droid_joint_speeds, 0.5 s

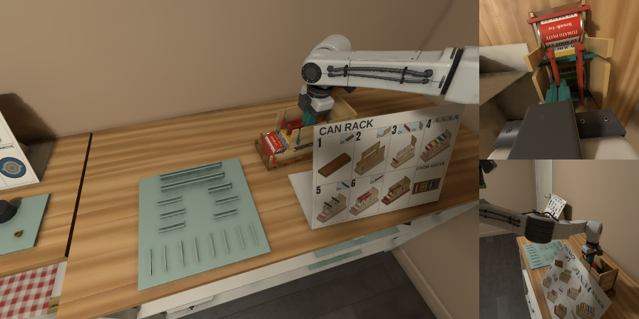R joints 59 85 -106 84 87 -74 -57, 878 -252 136, 0 0 -100, 99 -12 0, 5. Torso joints 574. Base. Camera 510 162 609, 56 -27 -79, -43 -90 0

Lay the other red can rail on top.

[-0.02, -0.03, -0.05, -0.04, -0.02, 0.05, -0.01, 1.00, 0.005, 0.000, 0.000, 0.000]
